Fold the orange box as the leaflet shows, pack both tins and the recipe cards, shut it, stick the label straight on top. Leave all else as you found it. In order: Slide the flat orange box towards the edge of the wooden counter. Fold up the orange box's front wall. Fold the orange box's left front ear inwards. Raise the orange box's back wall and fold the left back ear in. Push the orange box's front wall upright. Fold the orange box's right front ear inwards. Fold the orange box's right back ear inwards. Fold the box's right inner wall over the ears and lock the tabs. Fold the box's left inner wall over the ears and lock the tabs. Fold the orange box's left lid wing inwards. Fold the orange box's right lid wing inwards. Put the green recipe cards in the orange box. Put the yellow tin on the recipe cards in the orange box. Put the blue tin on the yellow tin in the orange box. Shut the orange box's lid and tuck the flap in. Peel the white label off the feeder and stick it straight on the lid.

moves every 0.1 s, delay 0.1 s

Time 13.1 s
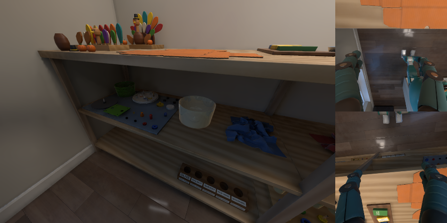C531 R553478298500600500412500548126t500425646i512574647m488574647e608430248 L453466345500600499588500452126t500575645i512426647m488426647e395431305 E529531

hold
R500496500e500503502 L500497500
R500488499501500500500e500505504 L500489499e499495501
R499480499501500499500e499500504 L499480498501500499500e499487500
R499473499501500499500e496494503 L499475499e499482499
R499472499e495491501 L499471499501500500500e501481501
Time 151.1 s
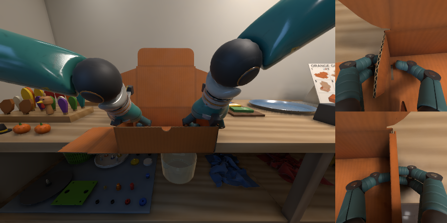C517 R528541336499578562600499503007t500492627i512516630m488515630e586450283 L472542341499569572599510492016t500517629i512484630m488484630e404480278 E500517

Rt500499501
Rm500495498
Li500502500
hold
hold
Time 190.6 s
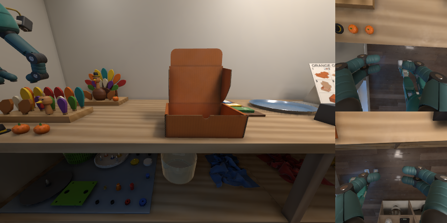C517 R619506298499598518600501502042t500470630i512529630m488529630e639448215 L421504311500598518600500501043t500530629i512471630m488471630e379437240 E500517

B507487523
B510482532
B512477540
B514473547
B516471553
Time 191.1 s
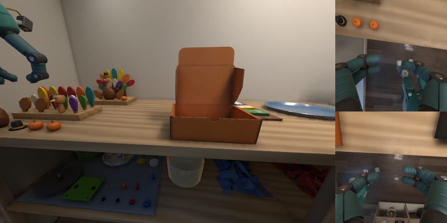C517 R619506298499598518600501502042t500470630i512529630m488529630e640448218 L421504311500598518600500501043t500530629i512471630m488471630e379437239 E500517

B517468558
L500501501499500500500 B518466560
B519466562
B519466562
B519467560
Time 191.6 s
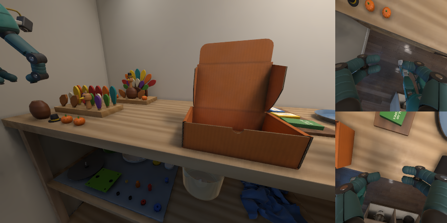C517 R619506298499598518600501502042t500470630i512529630m488529630e640448219 L421504311500599517600500501043t500530629i512471630m488471630e379437239 E500517

B518469557
B516471553
B514474547
L500500500 B512478539
B509482531
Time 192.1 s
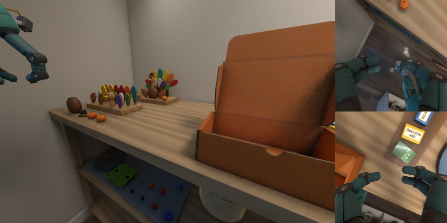C517 R619506298499598518600501502042t500470630i512529630m488529630e639448217 L421504311500599517600500501043t500530629i512471630m488471630e379437240 E500517

B506487523
B503493513
hold
hold
hold
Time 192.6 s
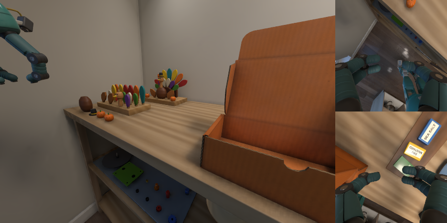C517 R619506298499598518600501502042t500470630i512529630m488529630e638448214 L421504311500599517600500501043t500530629i512471630m488471630e378437241 E500517

hold
hold
Ri500500501m500501501
Rt500493508i500507508m500508508
Rt500479515i500522515m500523515
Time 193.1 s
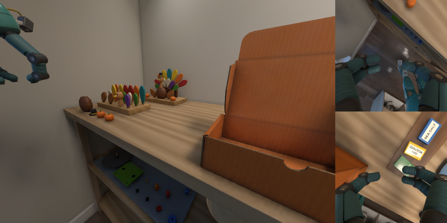C517 R619506298499598518600501502043t500470630i512530631m488529631e638448214 L421504311500599517600500501043t500530629i512471630m488471630e378437241 E500517

Rt500465515i500533515m500534515
Rt500464508i500535508m500535508
Ri500523502
Rt500488499i500512500m500511500
Ri500504500m500503500
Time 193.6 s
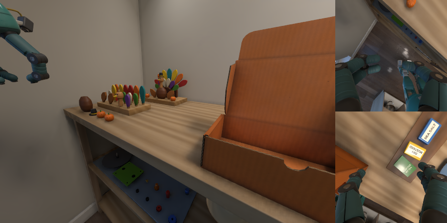C517 R619506298499598518600501502126t500427646i512572647m488572647e638448214 L422504311500599517600500501043t500530629i512471630m488471630e378437241 E500517

Rm500501500
R500501500500501500500t500506500i500494500m500494500
R502503499500503500500t500512500i500488500m500488500
R504506498499506500500t500511500i500489500
R507510497499511500500t500501500i500501500m500501500
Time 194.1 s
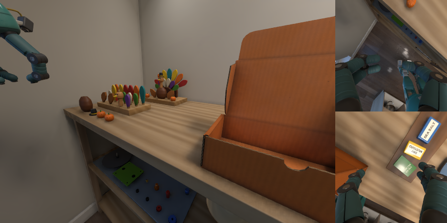C517 R620507297500598518600501497111t500435646i512564647m488563647e638448214 L422504311500599517600500501043t500530629i512471630m488471630e378437241 E500517

R509513497498514500500t500496499i500501499m500501499
R510514496498516501500t500500499i500498499m500498499
R511515496498517501500t500503499i500496499m500497499
R511516496498517500500t500503500i500499500m500499500
R511515496498517500500t500507501i500496501m500496501
